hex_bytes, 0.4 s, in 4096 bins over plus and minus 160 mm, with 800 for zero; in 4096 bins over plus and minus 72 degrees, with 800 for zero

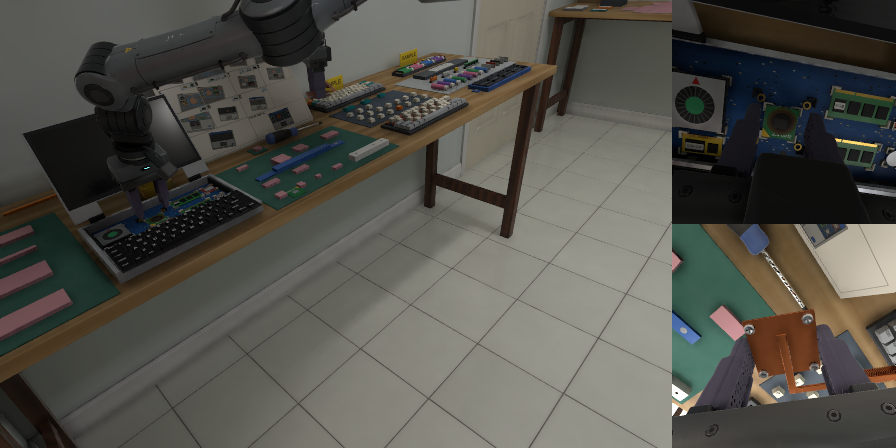R -81 337 1202, 0 100 0, -29 0 96, 59. L -412 406 732, -18 97 19, 72 0 69, 43. Base. Camera 446, -5 55 83, 100 8 0

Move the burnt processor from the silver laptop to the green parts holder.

8008008008008008006F17BC8028C18008008008A8800800800
